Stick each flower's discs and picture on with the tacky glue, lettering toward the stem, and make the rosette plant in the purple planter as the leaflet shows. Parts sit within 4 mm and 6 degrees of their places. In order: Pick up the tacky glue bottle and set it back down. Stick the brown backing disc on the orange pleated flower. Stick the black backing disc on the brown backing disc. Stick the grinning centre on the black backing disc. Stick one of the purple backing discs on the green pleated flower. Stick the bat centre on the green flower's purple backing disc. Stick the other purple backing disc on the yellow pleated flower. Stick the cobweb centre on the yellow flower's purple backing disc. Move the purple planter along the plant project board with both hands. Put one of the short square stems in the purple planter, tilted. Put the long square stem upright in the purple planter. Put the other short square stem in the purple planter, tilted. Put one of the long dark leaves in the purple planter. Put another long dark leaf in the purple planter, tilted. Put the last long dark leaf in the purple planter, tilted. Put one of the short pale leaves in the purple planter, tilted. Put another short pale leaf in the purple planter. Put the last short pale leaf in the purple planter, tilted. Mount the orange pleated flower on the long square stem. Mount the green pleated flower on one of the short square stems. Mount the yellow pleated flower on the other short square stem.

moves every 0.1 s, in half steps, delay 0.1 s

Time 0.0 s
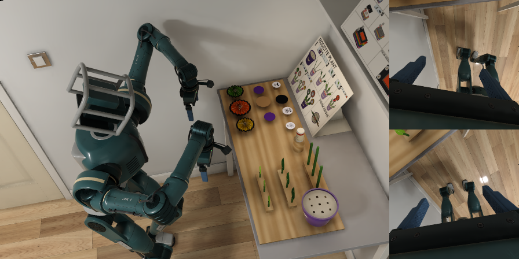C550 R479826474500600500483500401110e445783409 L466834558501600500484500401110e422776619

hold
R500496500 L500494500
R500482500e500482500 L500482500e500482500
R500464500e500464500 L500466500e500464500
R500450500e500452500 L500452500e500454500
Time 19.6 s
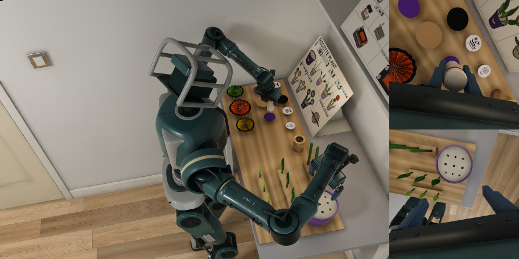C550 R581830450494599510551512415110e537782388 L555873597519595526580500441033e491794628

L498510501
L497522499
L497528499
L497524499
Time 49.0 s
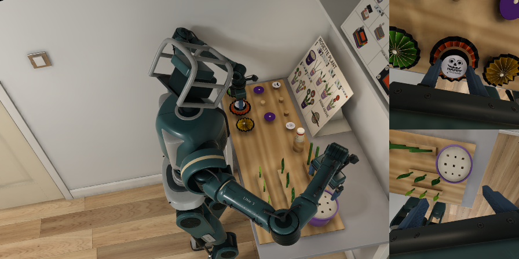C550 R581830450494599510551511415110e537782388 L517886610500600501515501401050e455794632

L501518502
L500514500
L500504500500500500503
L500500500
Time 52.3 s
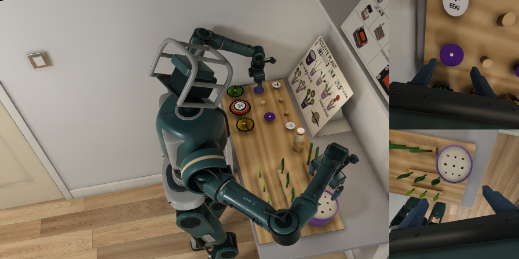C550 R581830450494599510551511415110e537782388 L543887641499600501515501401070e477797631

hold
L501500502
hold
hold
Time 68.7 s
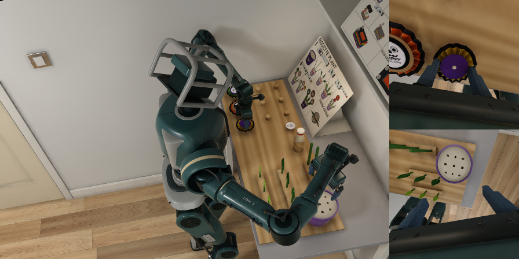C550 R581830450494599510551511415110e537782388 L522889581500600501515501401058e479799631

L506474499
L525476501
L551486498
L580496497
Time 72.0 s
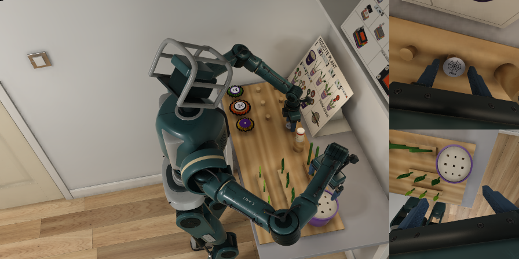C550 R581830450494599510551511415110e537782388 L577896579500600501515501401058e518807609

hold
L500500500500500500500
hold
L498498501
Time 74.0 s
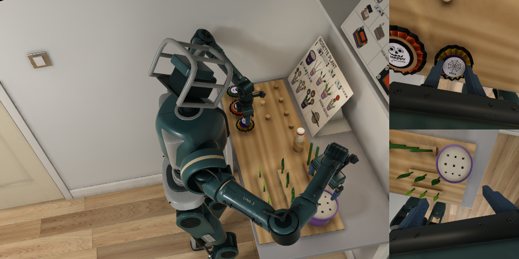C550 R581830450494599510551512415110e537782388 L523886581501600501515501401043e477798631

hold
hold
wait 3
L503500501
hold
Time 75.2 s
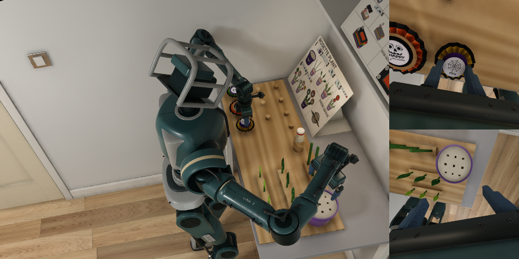C550 R581830450494599510551511415110e537782388 L522887581501600501515501401043e477799631

L499506498500500500503
hold
L500498500
L500492500
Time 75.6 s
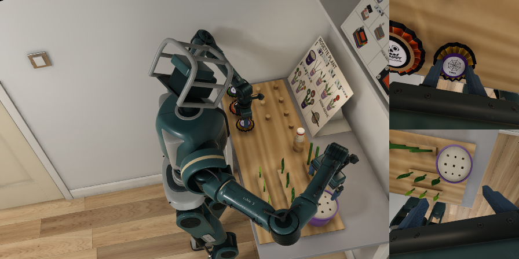C550 R581830450494599510551511415110e537782388 L522889581500600501515501401046e478799631

L500486500
L500490500
hold
hold
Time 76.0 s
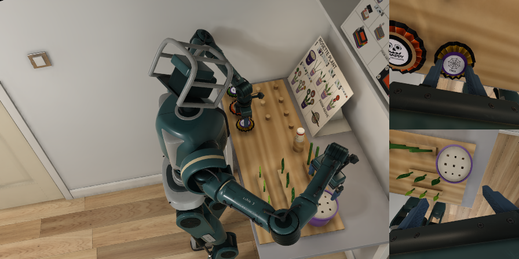C550 R581830450494599510551511415110e537782388 L522887581501600501515501401046e477799631

L500500500501500502488
hold
hold
hold
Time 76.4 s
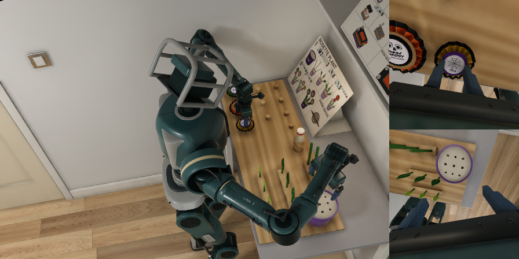C550 R581830450494599510551511415110e537782388 L522887581500600502515502401034e477799631

hold
L501508502
L501516502e512496498
Le510500497
hold
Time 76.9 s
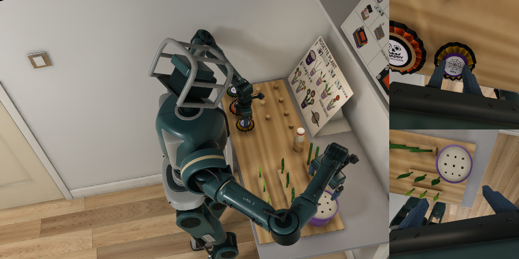C550 R581830450494599510551511415110e537782388 L522888581500600502515502401034e478799631

L500492500
L501480497
L509472482500498500500
L517468464499494498490
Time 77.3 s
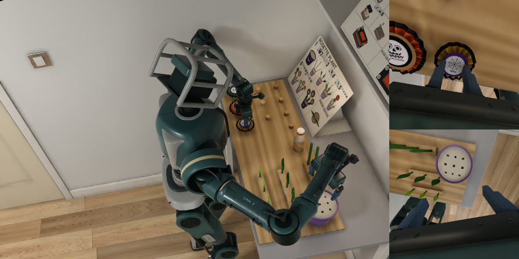C550 R581830450494599510551511415110e537782388 L522886581500600502515502401034e478798631

L530460440497492499500
L537456427497492499500
L542456415497492499500e589494472
L543456413497492499500e595488462
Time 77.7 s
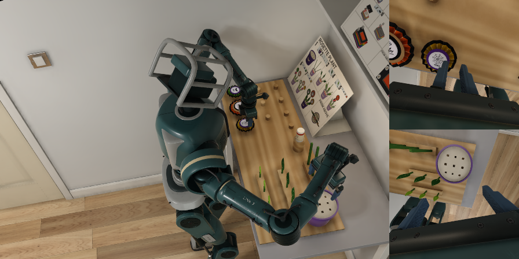C550 R581830450494599510551511415110e537782388 L528879570501600500520500402024e488798628

L543456413497490499500e592486457
L543456413496490500500
L541456414496488500500
L543454414496488500500
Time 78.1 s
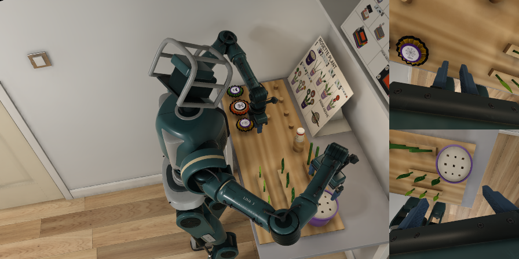C550 R581830450494599510551511415110e537782388 L536870552501600499527498404024e507796619

L543454413495486498500
L541454414495482498500
L541452414494482497500e561480435
L542452415494482497500e553476432
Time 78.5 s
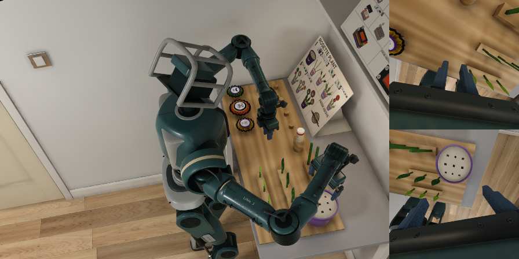C550 R581830450494599510551511415110e537782388 L545860534502600496537495407024e522793607

L543454414494484497500
L541458418495486498500
L534464431496488497500
L523476450497492499500
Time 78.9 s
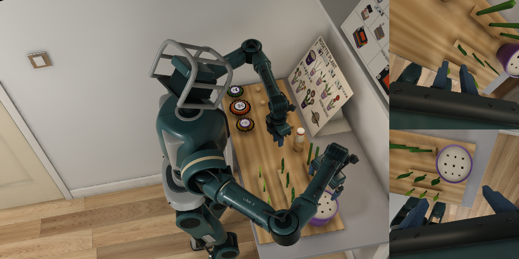C550 R581830450494599510551511415110e537783388 L554850516505600492547491412024e532789593

L513486473497496499500
hold
hold
L500502500
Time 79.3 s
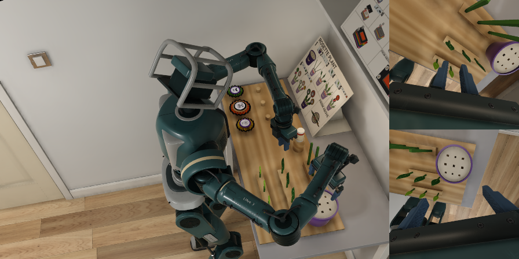C550 R581830450494599510551511415110e537783388 L557847509506599491551489415024e535788587

B499499500
B495495500
L500500500 B488487499
B481479498
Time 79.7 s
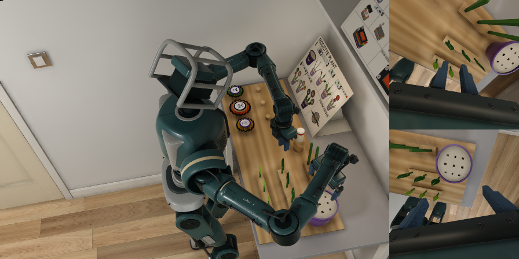C550 R581830450494599510551511415110e537783387 L557847509506599491551489415024e534788586

B478475498
B480477499
B487485500
hold
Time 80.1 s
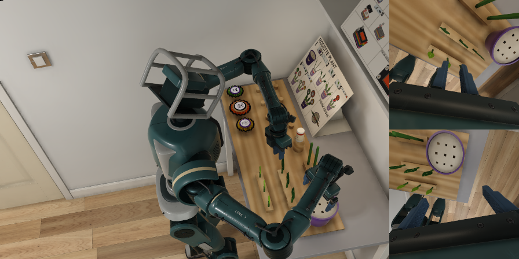C550 R574830438494599510550512414110e530783376 L550847498506599491550489414024e528788575

hold
hold
hold
hold
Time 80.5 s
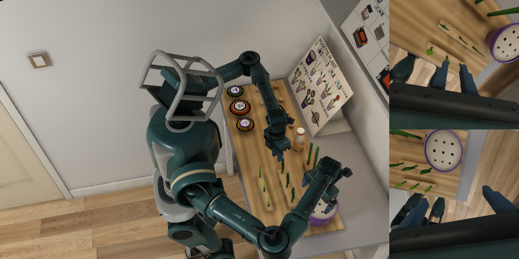C550 R573830438494599510550511414110e529783375 L550847497506599491550489414024e527788574

hold
hold
R513520504500500500460 L518510486
R527542509500500500460 L534522471
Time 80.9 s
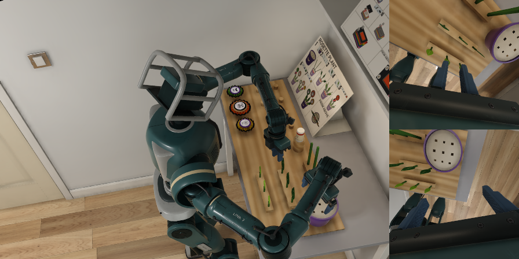C550 R573830437494599510550511414110e529783375 L549847497506599491550489414024e527788574

R542566512500500500460 L554536456
R552580514500500500460 L565544448499498498500
R555586514500500500460 L572548443
R554586513502500499460 L573548442
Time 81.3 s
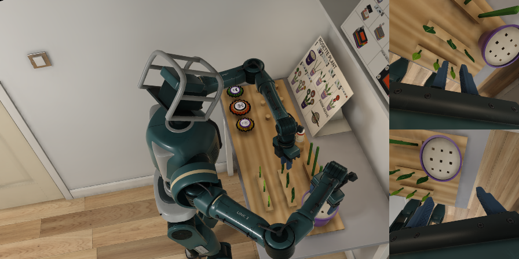C550 R581842440494599510550512414082e533787379 L559854489506599491551489414024e531793564

R554586513501500497460e529530539 L573548444
R551586512499500498460e527528543 L569548446
R539572509499500498500 L557542457
R522554504 L539532471
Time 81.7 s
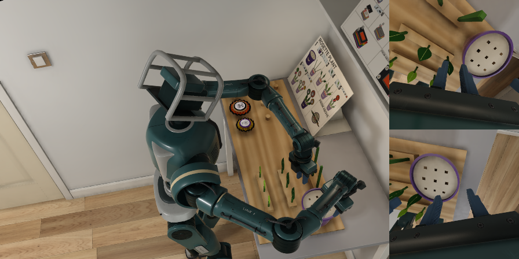C550 R592860442494599510550512414046e540794388 L574863477506599491551489415024e534799547

R510526502 L519516485
R503510501
hold
hold
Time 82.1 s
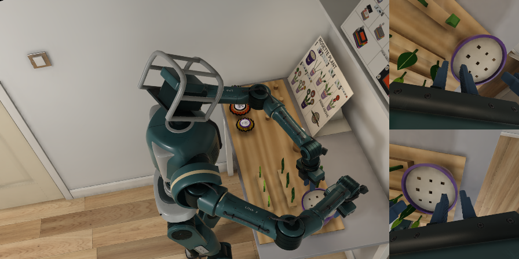C550 R595867443494599510550512414024e542797391 L579868474507599491551489415024e534802540

R500508500 L500510500498500501500
R502518499 L500520500
R502526499503500501500 L501528502
R503528501 L502528499e497510495
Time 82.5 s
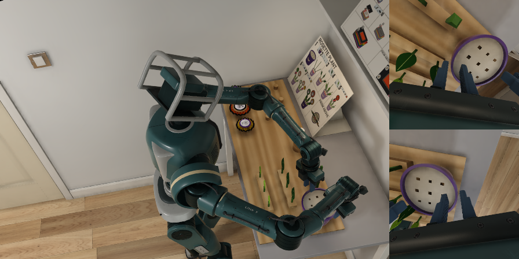C550 R595869443494599510550511414024e542798391 L579870474506599490551488415024e533804540

R500526500 L502526499e496506497
R500524500 L500524500
R500518500 L500518500
R500512500 L500512500
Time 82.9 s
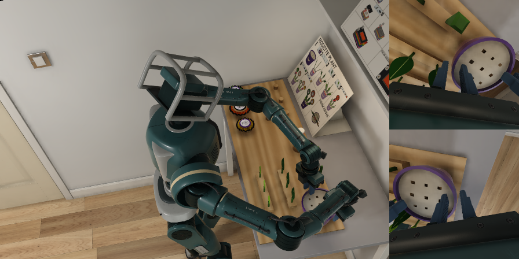C550 R595874443494599511550513415024e542801392 L579875474506599490551488415024e533806539

R500506500 L500506500
hold
hold
R500500500500500500476 L500500500499500498476
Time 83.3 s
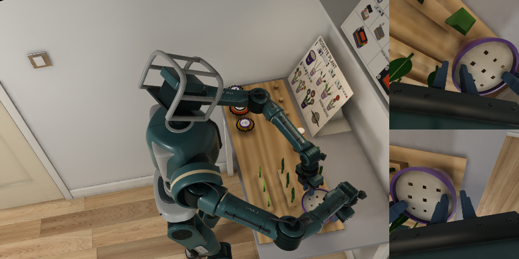C550 R595876443494599511550513415024e542801392 L579877474506599490551488415024e533807538

hold
hold
hold
hold
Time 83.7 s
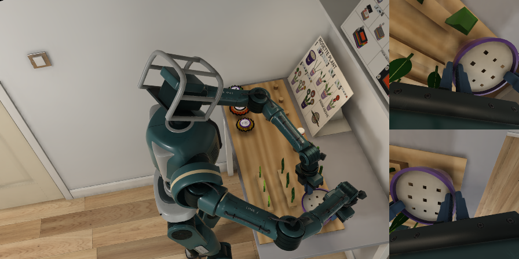C550 R595876443494599511550513415007e542801392 L579877474507599490551488415007e533807539

hold
L500500500500500500500
hold
L500498500
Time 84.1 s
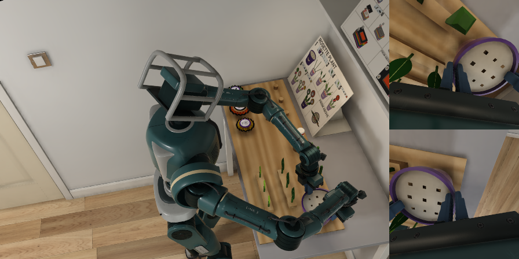C550 R595876443494599511551512415007e542801392 L579877474507599491551488414007e533807539

R500494500 L500494500
R500488500 L500488500
R500480500 L500480500
R500474500 L500474500
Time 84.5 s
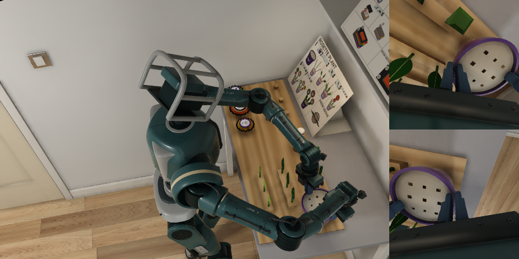C550 R595875443494599511551512415007e542801392 L579876474506599491550489414007e533807538

hold
R500486500 L500486500
hold
hold
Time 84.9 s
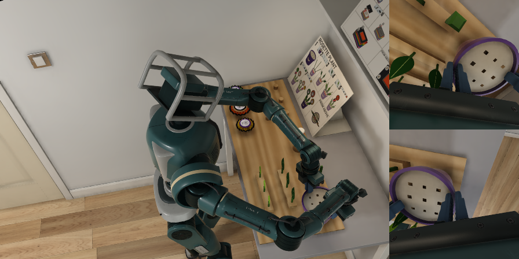C550 R595872443494599511551512415007e542800392 L579874474506599491550489414007e533805539

hold
hold
R500472500 L498472501
R500448500 L498448501
R499428498 L498428501
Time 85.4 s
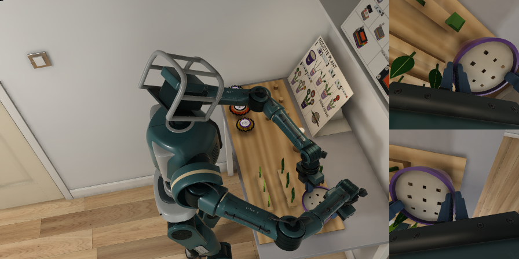C550 R595871443494599511551512415007e542799391 L579872474506599491550489414007e533804539

R496424497e497464490 L496424502
R496420497 L496420502
R495420498 L494420501e503452514
R486422498 L486422503
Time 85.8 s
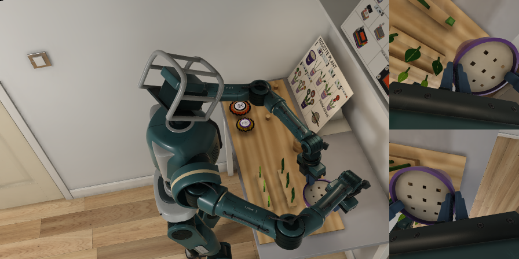C550 R595857443494599511551512415007e541793390 L579858474507599491551489414007e534797541

R480424501 L479424507499500498500
R471426506 L470428511
R464432512e488468486 L462434518
R455442521e490470489 L454444528
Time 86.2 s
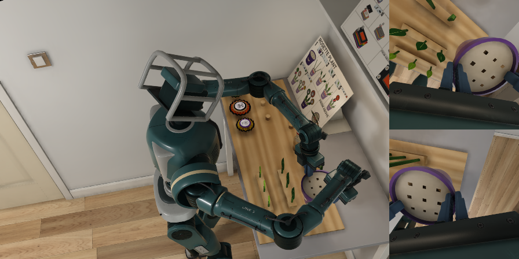C550 R591842444494599511551512415007e539787387 L575843474507599491551488414007e534789545

R449452531 L447454537
R446462539 L445464546
R448470543 L445474551
R449478549 L448480556
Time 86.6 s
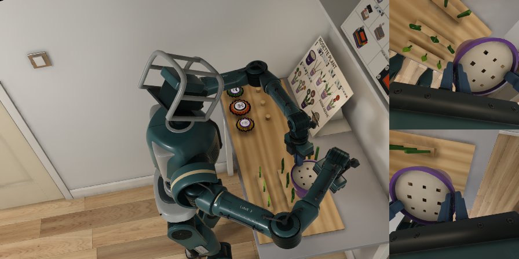C550 R581833450494599511551512415007e538783386 L565834481507599490550488414007e533784555

R451484553 L448486561e480492566
R452488554 L451490562501500502500e476488567
R454492555 L452494563
R456494559e515490528 L454498567
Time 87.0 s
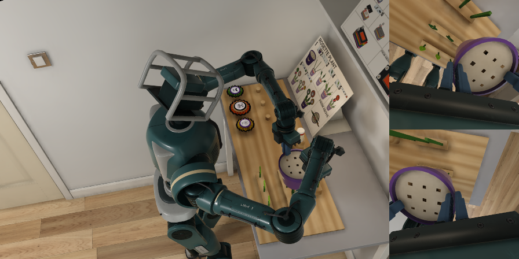C550 R571830461494599511551512415007e539781389 L555831492507599490550488414007e529782568

R459494560e516486535 L458500567
R460498561e518486543 L459502569
R462500562 L460504570
R463502564 L462506569500498500500
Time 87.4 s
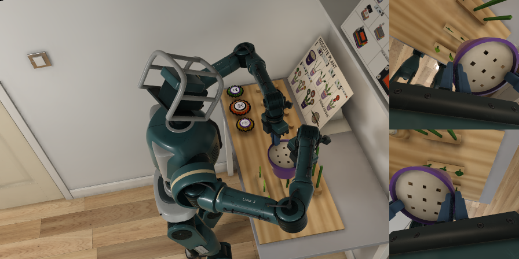C550 R562830474494599510550512414007e543779397 L547831505507599490550488414007e522782582

R465504563 L464508570
R466506565 L465510572
R469508566 L467512571
R469512566 L470514572
